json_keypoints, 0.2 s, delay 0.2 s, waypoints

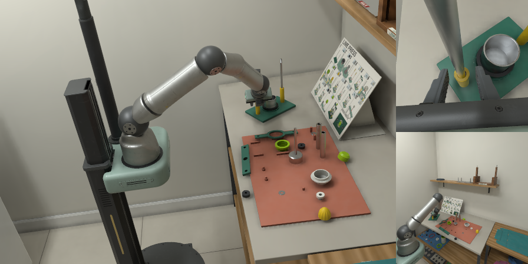R 548 312 73, 2 66 -75, 100 -2 1, 40. Base. Camera 310 -1445 1086, -2 84 -54, 99 -6 -13
{"arm": {"points": [546.1, 233.5, 163.7, 518.1, 313.0, 73.2, 578.0, 311.9, 73.5]}, "base": [0.0, 0.0, 0.000]}

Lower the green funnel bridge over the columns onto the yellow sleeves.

{"arm": {"points": [545.8, 222.4, 173.7, 517.8, 301.9, 83.2, 577.7, 300.7, 83.5]}, "base": [0.0, -0.3, 0.000]}
